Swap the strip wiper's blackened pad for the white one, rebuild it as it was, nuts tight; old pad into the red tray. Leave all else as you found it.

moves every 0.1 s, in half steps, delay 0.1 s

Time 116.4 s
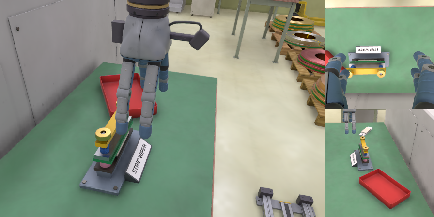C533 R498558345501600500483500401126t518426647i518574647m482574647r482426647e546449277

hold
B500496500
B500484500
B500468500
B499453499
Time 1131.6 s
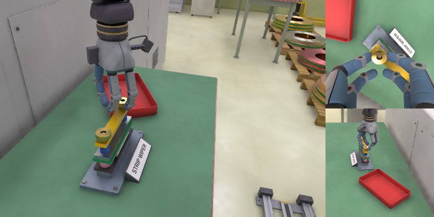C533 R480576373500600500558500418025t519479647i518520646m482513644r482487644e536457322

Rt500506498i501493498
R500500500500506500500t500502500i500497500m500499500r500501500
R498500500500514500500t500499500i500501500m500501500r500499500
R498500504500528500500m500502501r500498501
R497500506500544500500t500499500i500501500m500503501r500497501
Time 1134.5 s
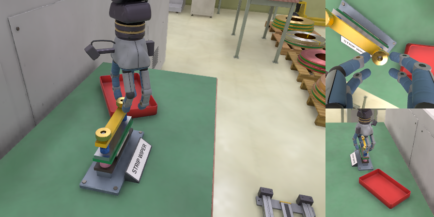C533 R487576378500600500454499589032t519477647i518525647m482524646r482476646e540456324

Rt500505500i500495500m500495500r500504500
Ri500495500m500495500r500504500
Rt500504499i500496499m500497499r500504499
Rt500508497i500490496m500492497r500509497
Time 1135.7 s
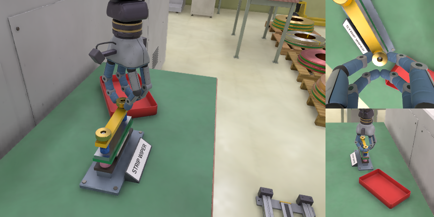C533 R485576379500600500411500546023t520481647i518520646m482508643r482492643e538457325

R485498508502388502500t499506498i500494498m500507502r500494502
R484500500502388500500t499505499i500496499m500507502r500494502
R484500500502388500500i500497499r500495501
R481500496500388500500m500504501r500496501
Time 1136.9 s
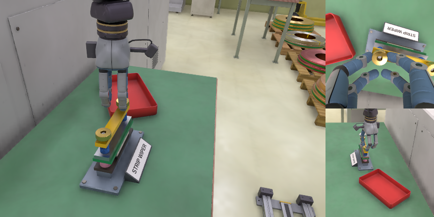C533 R479576375500600500520500402024t519480647i518520646m482509643r482492642e535458324

R505500487500430500500t499508497i501493498m500505502r500495502
R501500492500460500500t499507497i501494498m500505502r500495502
Rt499507498i501495499m500505502r500496502
Ri501493498m500501500r500499500
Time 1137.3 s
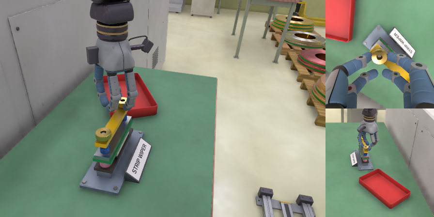C533 R479576373500600500558500419025t519480647i518520646m482512644r482488644e536457322

Rt499511496i501489496m500496498r500504498
R502500500500502500500t500509497i501491497m500496498r500504498
R500500500500506500500t500503499i500497499m500499500r500501500
R500500502500514500500t500499500i500501500m500503501r500497501
R498500504500530500500t500499500m500504502r500496502
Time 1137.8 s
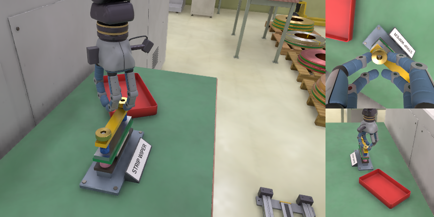C533 R479576373500600500556500417025t519479647i518521646m482511643r482490643e536457322

R499500506500546500500t500499500i500501500m500504501r500496501
R497500510500574500500t500499500i500501500m500503501r500497501
R498500514498600498500t500497499i500504500m500504500r500496500
R500500516498614498500t500494499i500507500m500509501r500490501
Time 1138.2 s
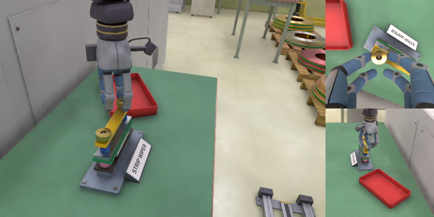C533 R479576375500600500519500402029t519477647i518522646m482515645r482486645e535458323

R502500518500616500500m500511501r500488501
R506500517500616500500t500497500i500503500m500510501
R510500515498616500500m500506501r500494501
R514500513498616500500r500497501
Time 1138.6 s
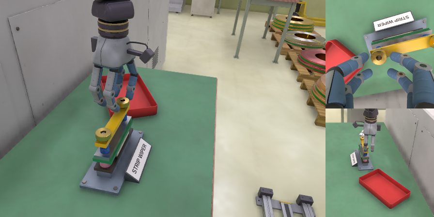C533 R480576378500600500442500418040t519472646i518528646m482525646r482475646e536458325

R515500510500616500500m500502501r500498501
R515502506500616500500
R517500504498616500500
R518500500498616500500
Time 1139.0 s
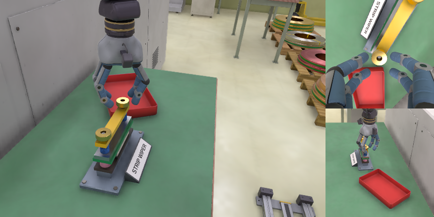C533 R483576380500600500401500486040t519472647i518528646m482528647r482472647e537458326

R518500496498616498500
R515500492500614498500
R513500490500616500500
R511500487500616500500
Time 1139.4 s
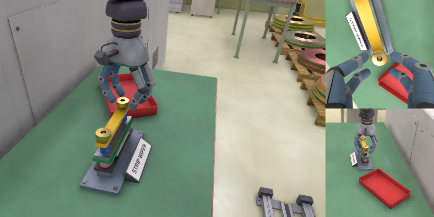C533 R486576379500600500421500562040t519472647i518528646m482528647r482472647e539456324

R508500485498616500500
R506502483498616500500
R504500483498616500500
R500500482500616500500
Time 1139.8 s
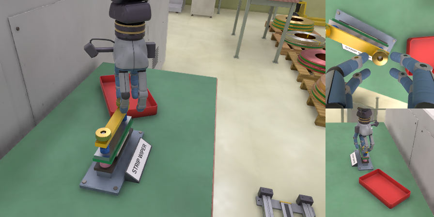C533 R488576377500600500481500598040t519472647i518528646m482528647r482472647e540455323

R496500482500616500500
R490500485498616500500
R488500487498616500500
R487500489498616498500
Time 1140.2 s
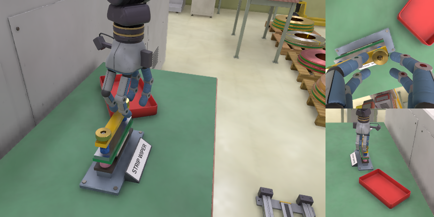C533 R487576373499600500566500575040t519472647i518528646m482528647r482472647e540455321

R485500492500616498500
R483500496500616500500
R482500498500616500500
R482500502498616500500
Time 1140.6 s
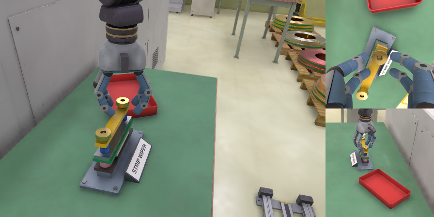C533 R484576371500600500600500503040t519472647i518528646m482528647r482472647e538455321

R484502504498608500500
R490500503500570500500
R496500500500530500500
R500500500
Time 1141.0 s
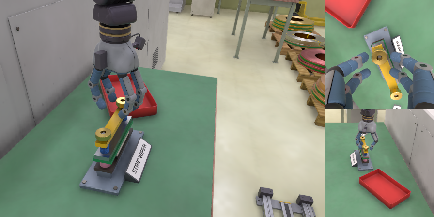C533 R481576372500600500584500445040t519472647i518528646m482528647r482472647e537456321

hold
hold
hold
Rt500503500i500497500m500496500r500504500
Rt500507500i500493500m500495500r500505500
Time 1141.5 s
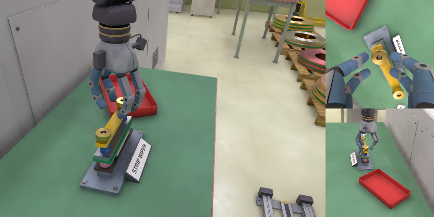C533 R481576372500600500583500444039t519472647i518528646m482527647r482473647e537456322

Rt500505500i500495500m500495500r500505500
Rt500505500i500495500m500495500r500505500
Rt500505500i500495500m500495500r500505500
Rt500501500i500498500m500498500r500502500
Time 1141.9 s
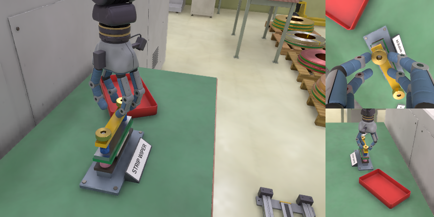C533 R481576372500600500583500444027t519478647i518522647m482521647r482479647e537456322

Rt500505498i500493497m500493497r500507497
Rt500509496i500486495m500488495r500512495
Rt500512495i500484494m500486494r500514494
Rt500511496
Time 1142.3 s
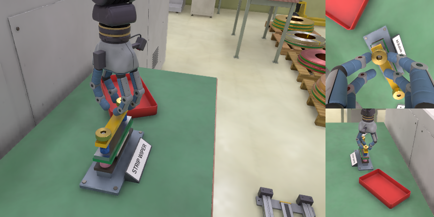C533 R481577372500600500583500445025t519479646i518520646m482511643r482489643e537456322

R500498500500494500500t500512496i500484494m500494498r500506498
R502498498500486500500m500497500r500503500
R504498498500470500500
R508498497500450500500
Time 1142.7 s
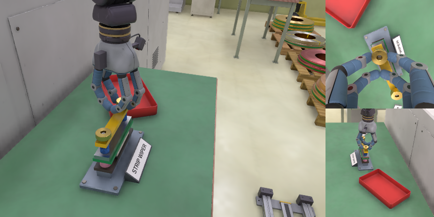C533 R481577372500600500588500453024t519480646i518520646m482507642r482493642e537456322

R512498497502426500500
R516498498502402500500
R516500500502388500500
R517500504500382500500
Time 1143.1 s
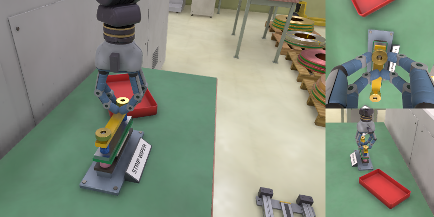C533 R484576371500600500599500514024t519480646i518520646m482507642r482493642e538455321

R517500506500380500500
R513500511500380502500
R514500513500380500500
R508500517502382500500
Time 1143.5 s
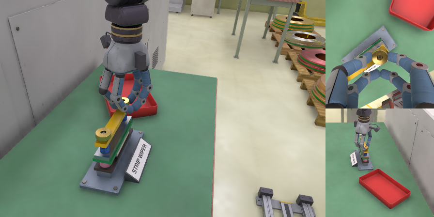C533 R487576373500600500565500576024t520481646i518521646m482507642r482493642e540455321

R506500515502380500500
R502498518500380502500
R498500516500380500500
R500500516502382500500
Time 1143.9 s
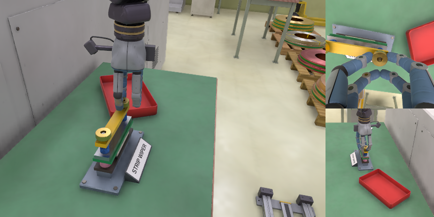C533 R487576376500600500488500599024t520481646i518520646m482507642r482493642e540455323

R494500515502382500500
R492500515500380500500t498510497i501484495r500502499
R487500512500380500500
R485500508502380500500i501483494
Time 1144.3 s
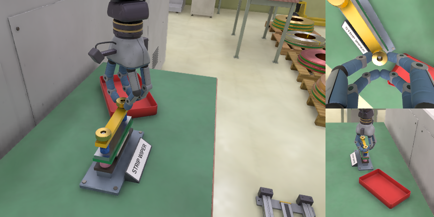C533 R485576379500600499413500550023t519481646i518520646m482507642r482493642e538457325

R483500506502380500500i501485495m500499499r500501499
R482500502502380500500t499509497i501486496r500501500
R482500500502382502500i501487496m500501500r500499500
R482498498502382502500t499509497i502488497m500501501r500499501
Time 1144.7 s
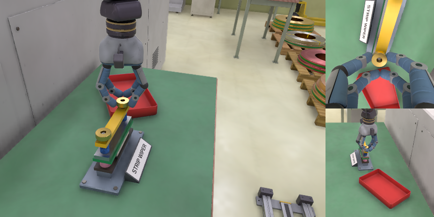C533 R482576380500600500405500470024t519480647i518520646m482507642r482493642e537458326

R483500492500380500500t499508497i502488496m500502501r500498501
R485500490502380500500i502489497
R488500485500380500500t499507498i502491497m500503501r500497501
R490498485500382502500i502490497m500501501r500498501
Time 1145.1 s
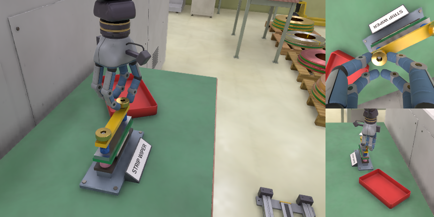C533 R480576378500600500449500414024t519479647i518520646m482509643r482491643e535458325

R496500482500382500500t500509497i502488496m500499500r500501500
R502500480502382502500i502488496
R502500484502392502500t500510497i501487496m500497499r500503499
R505500487500414500500i501489496m500499499r500501499
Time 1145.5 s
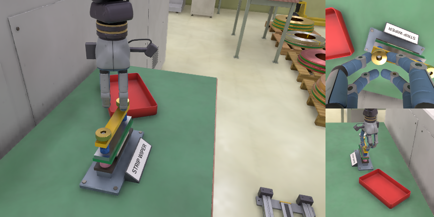C533 R479576374500600500536500407025t519479647i518520646m482508643r482492643e536457323

R503500492500444500500t499509497i501489497
R502500496500474500500t499508497i502490496m500502500r500498500
Rt499507497i502492497m500504501r500496501
Rt499508497i502491497m500502501r500498501
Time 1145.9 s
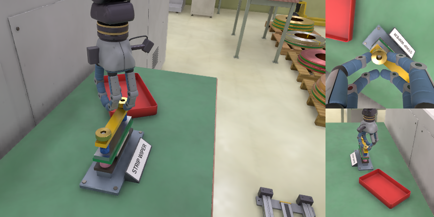C533 R480576373500600500558500419025t519479646i518520646m482510643r482490643e536457322

Rt499510497i502488496m500498500r500502500
R500500500500504500500t500505498i501494498m500498499r500502499
R498500500500508500500t501500500i500500501m500499499r500501499
R498500502500520500500t500499500i500501500m500501500r500499500
R496500504500534500500t500499500i500501500m500502500r500498500
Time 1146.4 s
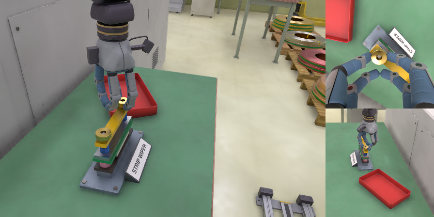C533 R479576373500600500555500416026t519478647i518521647m482509642r482492642e536457322

R497500508500558500500m500503501r500497501
R497500512500584500500t500499500i500501500
R500500516498602500500t500495500i500505500m500506501r500494501
R500500516498608500500t500493500i500507500m500513502r500487502
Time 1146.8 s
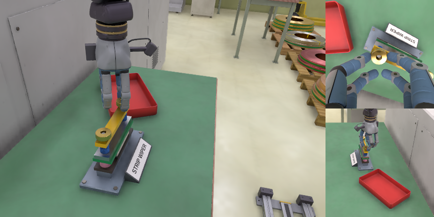C533 R479576375500600500511501401029t519477647i518522646m482511643r482489643e535458324

R502500516498608500500t500495500m500514503r500486503
R506500515500608498500t500499500i500503500m500512503r500488503
R512500515500608498500
R514500513500608500500r500496501
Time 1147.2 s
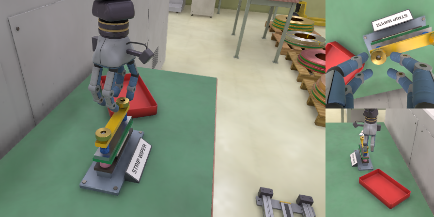C533 R480576378500600500440500420041t519471647i518528647m482525646r482475646e535458325

R513500509498608500500m500502500r500498500
R515500504498608500500
R516500502500608500500
R516500500500610500500
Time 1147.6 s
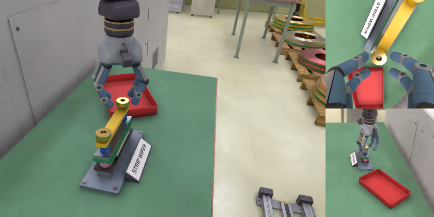C533 R483576380500600500401500484040t519472647i518528647m482528646r482472647e537458326

R516502498498610500500
R516500496498608500500
R515500492500608500500
R511500489500608500500
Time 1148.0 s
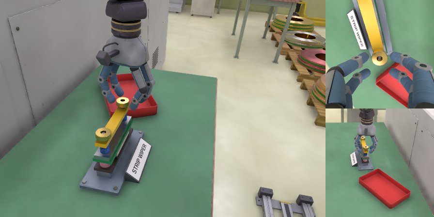C533 R486576379500600500417500556040t519472647i518528647m482528646r482472647e539457325

R509500487498608500500
R506500485498608500500
R505500487500586498500
R501500492500546498500
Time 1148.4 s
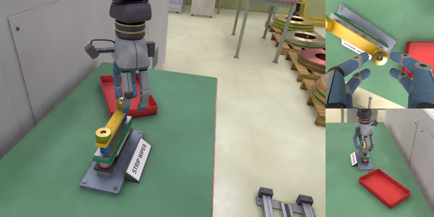C533 R487576377499600500470500595040t519472647i518528647m482528646r482472647e540456324

hold
hold
hold
Rt500504500i500497500m500497500r500503500
Rt500506500i500495500m500493500r500505500
